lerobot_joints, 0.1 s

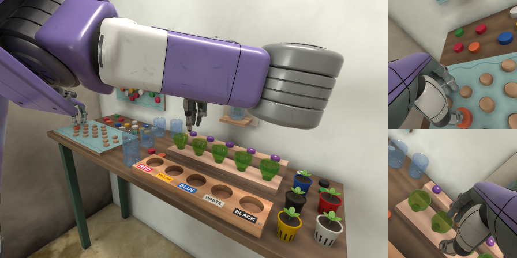R joints 68 80 -47 137 -129 71 -122, 427 -270 966, 0 0 -100, 100 -1 0, 41, tips 15 19 124, 24 75 125, 6 75 125, -10 40 66. L joints 86 67 -81 97 43 -51 62, 546 361 842, -1 -1 -100, -97 -25 1, 35, tips 13 -21 124, 23 -71 126, 6 -71 125, -10 -40 65. Torso joints 431. Base. Camera -156 -465 1189, 89 29 -36, 32 -95 4
{"right_j1.pos": 68.0, "right_j2.pos": 80.5, "right_j3.pos": -46.8, "right_j4.pos": 136.7, "right_j5.pos": -129.0, "right_j6.pos": 71.0, "right_j7.pos": -121.6, "right_grip.pos": 43, "right_thumb_x.pos": 15.2, "right_thumb_y.pos": 18.9, "right_thumb_z.pos": 124.4, "right_index_x.pos": 23.6, "right_index_y.pos": 74.7, "right_index_z.pos": 125.4, "right_middle_x.pos": 6.3, "right_middle_y.pos": 74.8, "right_middle_z.pos": 125.4, "right_ring_x.pos": -10.2, "right_ring_y.pos": 40.0, "right_ring_z.pos": 66.0, "left_j1.pos": 86.2, "left_j2.pos": 67.1, "left_j3.pos": -80.7, "left_j4.pos": 97.1, "left_j5.pos": 43.3, "left_j6.pos": -51.2, "left_j7.pos": 61.8, "left_grip.pos": 36, "left_thumb_x.pos": 13.0, "left_thumb_y.pos": -20.9, "left_thumb_z.pos": 123.9, "left_index_x.pos": 23.4, "left_index_y.pos": -70.8, "left_index_z.pos": 125.6, "left_middle_x.pos": 6.4, "left_middle_y.pos": -70.8, "left_middle_z.pos": 125.5, "left_ring_x.pos": -10.2, "left_ring_y.pos": -40.1, "left_ring_z.pos": 65.4, "t1.pos": 430.7, "forward.pos": 0.0, "left.pos": 0.0, "turn_left.pos": 0.0}

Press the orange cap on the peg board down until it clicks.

{"right_j1.pos": 68.3, "right_j2.pos": 80.1, "right_j3.pos": -46.7, "right_j4.pos": 136.5, "right_j5.pos": -128.8, "right_j6.pos": 71.4, "right_j7.pos": -121.8, "right_grip.pos": 42, "right_thumb_x.pos": 15.2, "right_thumb_y.pos": 19.7, "right_thumb_z.pos": 124.4, "right_index_x.pos": 23.6, "right_index_y.pos": 74.8, "right_index_z.pos": 125.4, "right_middle_x.pos": 7.0, "right_middle_y.pos": 74.7, "right_middle_z.pos": 125.4, "right_ring_x.pos": -10.3, "right_ring_y.pos": 40.4, "right_ring_z.pos": 66.5, "left_j1.pos": 86.3, "left_j2.pos": 66.3, "left_j3.pos": -80.6, "left_j4.pos": 96.2, "left_j5.pos": 42.5, "left_j6.pos": -51.2, "left_j7.pos": 61.9, "left_grip.pos": 37, "left_thumb_x.pos": 16.9, "left_thumb_y.pos": -21.8, "left_thumb_z.pos": 124.8, "left_index_x.pos": 23.4, "left_index_y.pos": -72.8, "left_index_z.pos": 125.7, "left_middle_x.pos": 6.4, "left_middle_y.pos": -72.8, "left_middle_z.pos": 125.5, "left_ring_x.pos": -10.2, "left_ring_y.pos": -40.0, "left_ring_z.pos": 65.4, "t1.pos": 430.0, "forward.pos": 0.1, "left.pos": 0.1, "turn_left.pos": 0.0}
